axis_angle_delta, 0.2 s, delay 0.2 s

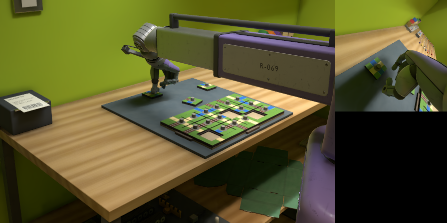R 618 -495 36, -1 1 -100, -18 -98 -1, 9, tips 18 28 104, 18 68 105, 7 36 86, -9 32 78, -19 32 70. Camera 172 699 517, 30 -87 -40, -94 -35 4

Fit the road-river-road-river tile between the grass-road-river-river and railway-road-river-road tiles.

position: 3.5 -1.6 -0.8; rotation: -0.06 -0.06 1.00 8.7; gripper: 0.9; thumb: 0.0 0.0 -0.1; index: 0.0 -0.1 0.0; middle: -0.1 0.0 0.0; ring: 0.0 0.0 0.0; little: 0.1 0.0 0.1
